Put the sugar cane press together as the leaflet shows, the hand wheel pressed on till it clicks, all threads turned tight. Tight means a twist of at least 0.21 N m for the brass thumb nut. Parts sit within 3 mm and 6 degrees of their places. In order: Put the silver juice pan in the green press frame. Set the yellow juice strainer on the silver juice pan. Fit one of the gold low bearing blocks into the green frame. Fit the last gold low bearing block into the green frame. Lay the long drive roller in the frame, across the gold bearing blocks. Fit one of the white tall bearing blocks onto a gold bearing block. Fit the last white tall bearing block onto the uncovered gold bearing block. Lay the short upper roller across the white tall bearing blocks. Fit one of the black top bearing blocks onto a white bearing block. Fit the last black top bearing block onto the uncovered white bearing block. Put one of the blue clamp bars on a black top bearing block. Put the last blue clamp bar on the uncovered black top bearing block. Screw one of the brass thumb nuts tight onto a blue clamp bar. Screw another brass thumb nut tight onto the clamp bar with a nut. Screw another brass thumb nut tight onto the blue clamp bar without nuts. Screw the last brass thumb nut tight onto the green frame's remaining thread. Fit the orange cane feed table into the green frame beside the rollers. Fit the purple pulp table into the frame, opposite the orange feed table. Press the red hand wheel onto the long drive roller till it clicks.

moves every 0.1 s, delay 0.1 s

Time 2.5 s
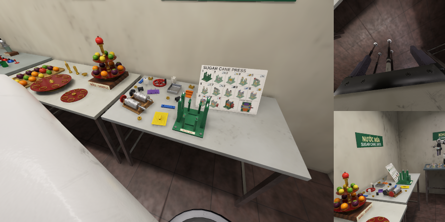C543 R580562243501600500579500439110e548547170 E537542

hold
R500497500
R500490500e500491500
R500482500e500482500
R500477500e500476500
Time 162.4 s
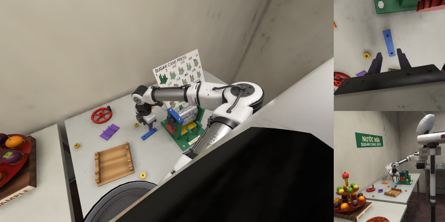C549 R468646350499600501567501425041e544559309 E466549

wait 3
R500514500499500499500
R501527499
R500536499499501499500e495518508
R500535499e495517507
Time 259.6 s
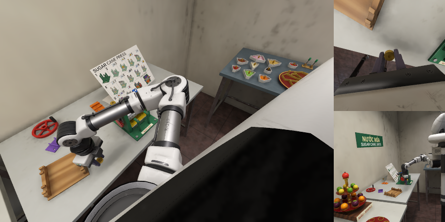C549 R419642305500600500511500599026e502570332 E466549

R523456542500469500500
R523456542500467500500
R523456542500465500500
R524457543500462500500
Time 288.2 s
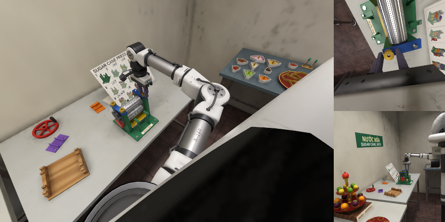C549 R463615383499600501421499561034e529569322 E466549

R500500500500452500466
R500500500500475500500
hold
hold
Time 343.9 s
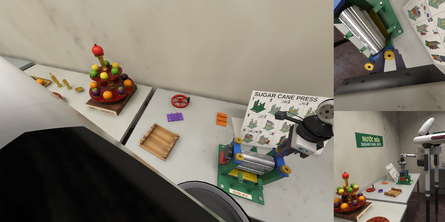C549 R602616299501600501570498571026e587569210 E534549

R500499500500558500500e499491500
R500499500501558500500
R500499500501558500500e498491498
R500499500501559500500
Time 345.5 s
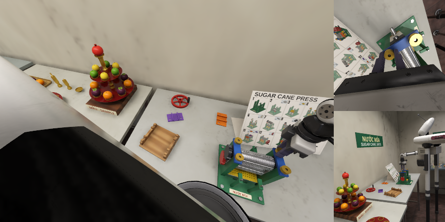C549 R602616300501600501433501426026e584553210 E534549

R500499500500518500500
R500499500500512500500
hold
R500499500500503500500
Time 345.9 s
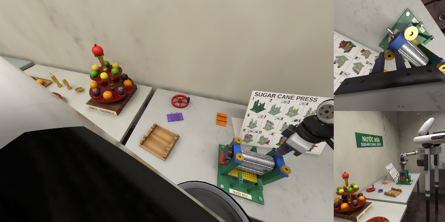C549 R602616299500600501417501444027e584553210 E534549

hold
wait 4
R500499500500501500510
hold
hold
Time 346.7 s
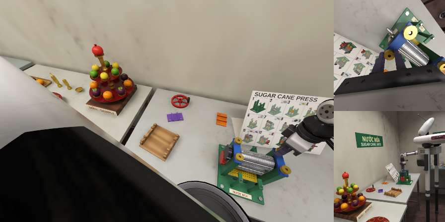C549 R602616299500600501416501445027e584552210 E534549

hold
hold
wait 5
R500501500
hold
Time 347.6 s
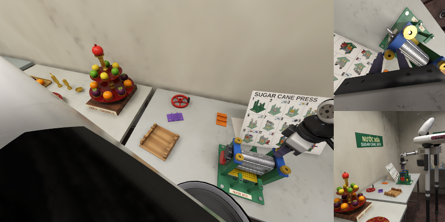C549 R602616299500600501416501446037e584552210 E534549

hold
hold
R500490499500499500500e497492498
R498482495500495500500
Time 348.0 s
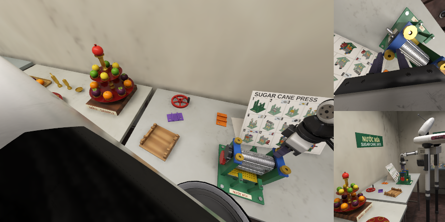C549 R602616299500600501416501446037e584552210 E534549

R494483482500482499500
R490493470500468500500
R489499465500462500500
R489501468500465500500e485510468
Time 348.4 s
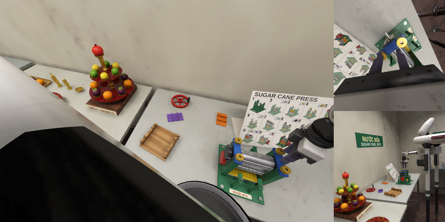C549 R599611291501600501436502423037e580551204 E534549

R492506477500475500500e489508479
R495512487500485500500e494508488
R498515495
R500513499
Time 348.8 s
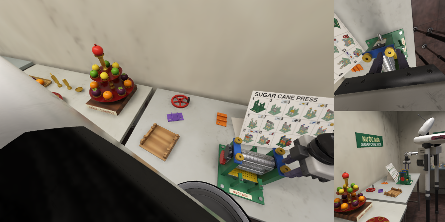C549 R596614283501600502463502407037e576555194 E534549

R500508500
R500503500499500500463
hold
R500500500500500500500
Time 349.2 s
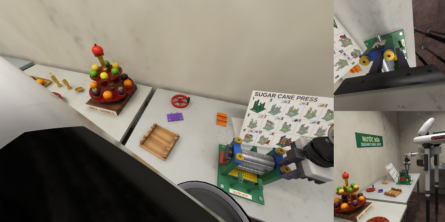C549 R596616283501600501463502407037e576557193 E534549

R500500500
hold
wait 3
R500500500500506500500
R500500500500512500500
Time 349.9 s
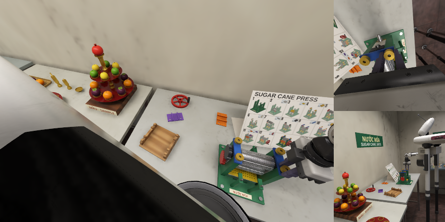C549 R596616283501600501463502407026e576557193 E534549

R500500499500515500500
R500500499500515501500
R500500499500513501500
R500500499500511500500
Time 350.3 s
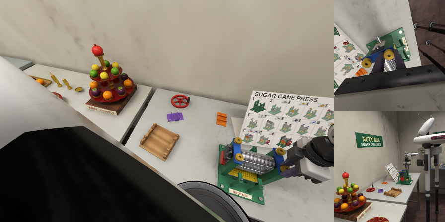C549 R596616283501600501449502414026e576556194 E534549

hold
R500500499500504500500
hold
hold
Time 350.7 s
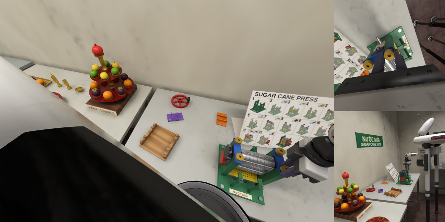C549 R596616283501600501442502418026e576556194 E534549

hold
hold
R500500499500502500500
hold
hold
R500500499500502500510
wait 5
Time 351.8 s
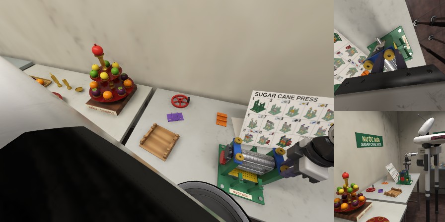C549 R596617283501600501441502419036e576556194 E534549

hold
hold
R500488501e498491500
R499477506500500500521e500485507
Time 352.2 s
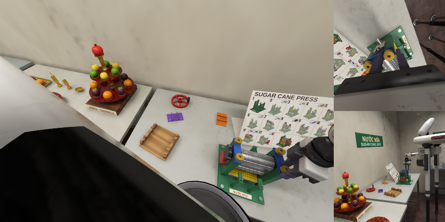C549 R596616283501600501441502420036e576556194 E534549

R497474525500498500500e509483523
R494481546500497500500
R493490560500496500500
R492496564499495500500
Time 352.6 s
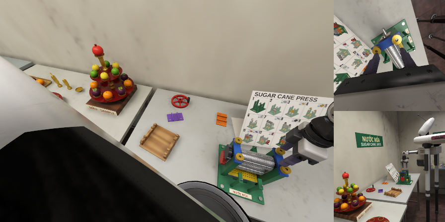C549 R594607295501600501443502418057e579550202 E534549

R491498565500494500500e520498564
R491498565500494500500e514496564
R492499564500494500500
R492499564500493500500
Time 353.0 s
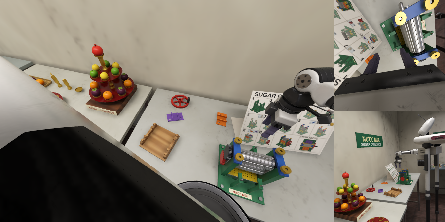C549 R591606322500600500450500414057e588549228 E534549

R492500564500493500500
R492501564500493500500e497505564
R492505564500494499500e492506563
R492511563501494499500e488508563
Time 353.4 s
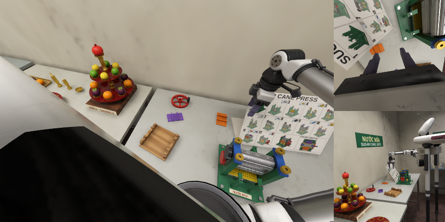C549 R588606348499600500458500409057e589551254 E534549

R492523558501495500500
R494534551501497500500
R496548538500498500500
R497557526500498499500e493531526
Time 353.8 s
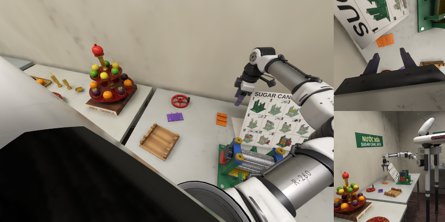C549 R585616371499600500463500407057e585557278 E534549

R499561513e497529514
R500558505e500529505
R501545500e501522502
R500530499
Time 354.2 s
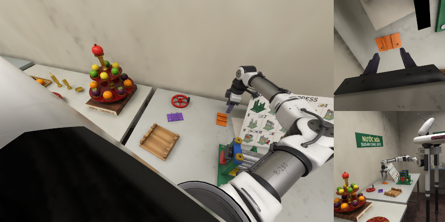C549 R585640376500600500465500406057e583569286 E534549

R500514500
hold
hold
hold
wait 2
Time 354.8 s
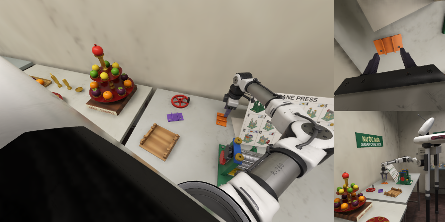C549 R585645376500600500465500406057e583573287 E534549

hold
R501513501
R501525501500499500500
R500535501
R500533501
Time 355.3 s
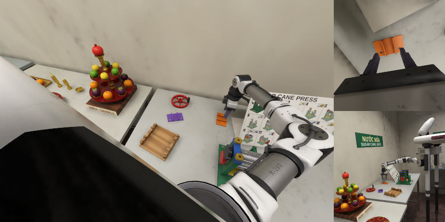C549 R585650376500600500465500406057e582576287 E534549

R500528500e497513504
R500519500
R500510500
hold
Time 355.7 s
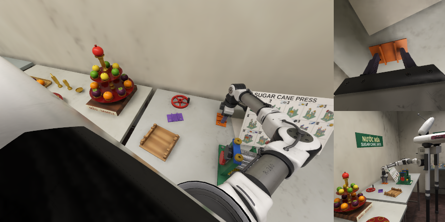C549 R585662376500600500465500406057e581583289 E534549

hold
R500500500500500500460
R500500500500500500460
R500500500500500500460
hold
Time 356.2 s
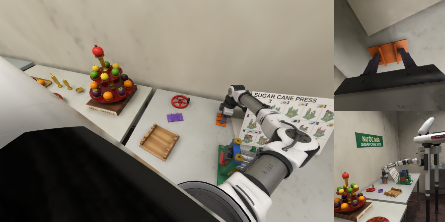C549 R585663376500600500465500406057e581584289 E534549

R500500500500500500460
R500500500500500500490
R500500500500500500490
R500500500500500500490
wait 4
R500487498500499500500
R499472493500498500500
